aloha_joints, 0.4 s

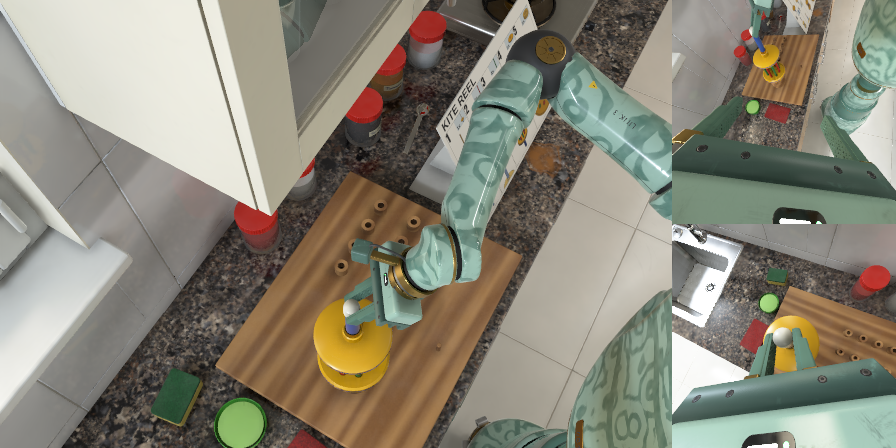R joints 108 39 -110 118 82 -74 -82, 496 -126 382, 58 12 -81, 21 -98 0, 24. L joints 71 70 -46 105 -84 100 -109, 401 261 511, 7 -74 -67, -88 27 -39, 110. Torso joints 528. Camera 442 228 1325, 10 -46 -88, -99 -14 -3
[1.241, 1.227, -0.809, 1.832, -1.472, 1.743, -1.899, 1.00, 1.886, 0.679, -1.920, 2.054, 1.433, -1.298, -1.438, 0.22, 0.528]

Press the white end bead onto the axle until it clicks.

[1.241, 1.229, -0.808, 1.834, -1.471, 1.743, -1.899, 1.00, 1.902, 0.679, -1.916, 2.050, 1.476, -1.304, -1.458, 0.13, 0.528]
